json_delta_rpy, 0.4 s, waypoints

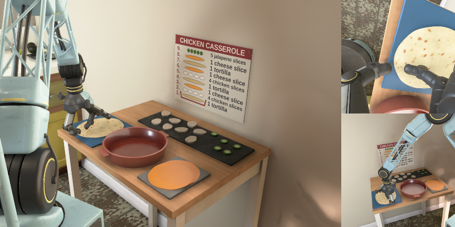R 597 351 895, 9 0 -100, 99 -6 9, 25, tips 0 -25 158, 30 125 157, 0 23 160, -30 125 157. Base. Camera -273 -534 1496, 80 44 -40, 49 -87 2

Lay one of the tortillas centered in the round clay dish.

{"arm": {"position": {"x": 2.3, "y": -0.6, "z": -18.2}, "thumb": {"thumb_x": 0.0, "thumb_y": 0.3, "thumb_z": -0.2}, "index": {"index_x": 0.0, "index_y": 1.2, "index_z": -0.5}, "middle": {"middle_x": 0.0, "middle_y": 0.1, "middle_z": 0.0}, "ring": {"ring_x": 0.0, "ring_y": 1.2, "ring_z": -0.5}}, "base": {"forward": -0.2, "left": 0.0, "turn_left": 0.0}}
